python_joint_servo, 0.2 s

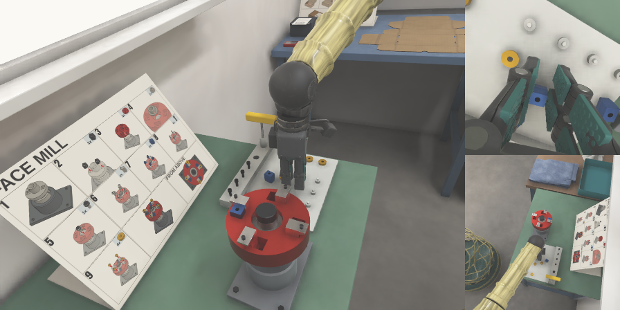R joints 103 34 68 104 -83 -73 -113, 729 -79 42, 1 0 -100, 0 100 0, 19. Torso joints 569. Base. Camera 658 434 522, 30 -73 -61, -95 -28 -14
arm.servo_j([1.802, 0.598, 1.183, 1.813, -1.448, -1.281, -1.978])
arm.gripper.move(0.019)
torso.move(0.569)
base.move(0.000, 0.000, 0.000)

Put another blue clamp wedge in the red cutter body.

arm.servo_j([1.811, 0.598, 1.185, 1.815, -1.439, -1.287, -1.979])
arm.gripper.move(0.000)
